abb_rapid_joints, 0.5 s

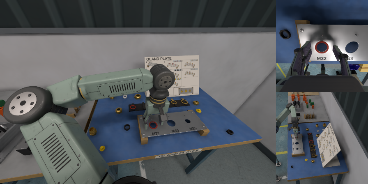R joints -50 111 63 131 57 95 92, 506 -122 943, 0 0 -100, 1 -100 0, 65. Torso joints 579. Base. Camera 243 -11 1325, 81 -11 -58, -13 -99 0
MoveAbsJ [-50.2,110.9,63.2,131.4,56.8,94.5,91.7], vmax, fine, tool0;
g_MoveTo 65.3;
Set_torso [578.7];
Set_base [0.0,0.0,0.0];

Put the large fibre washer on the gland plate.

MoveAbsJ [-46.9,112.7,64.6,123.6,57.0,96.6,89.9], vmax, fine, tool0;
Set_base [-0.2,0.1,0.0];
